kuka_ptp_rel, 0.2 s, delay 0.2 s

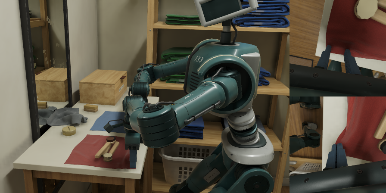R joints 71 14 -89 109 71 -93 -15, 334 17 14, 1 0 -100, 94 35 1, 1. L joints 79 57 -97 130 -105 81 -102, 329 199 13, -1 0 -100, 7 -100 0, 32. Torso joints 334. Base. Camera 191 1116 542, 11 -95 -30, -99 -12 2

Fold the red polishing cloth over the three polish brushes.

R: GRIP(0.0)
L: PTP_REL {A1 -0.08, A2 0.20, A3 0.07, A4 0.10, A5 -0.03, A6 -0.31, A7 -0.08}
L: GRIP(26.3)
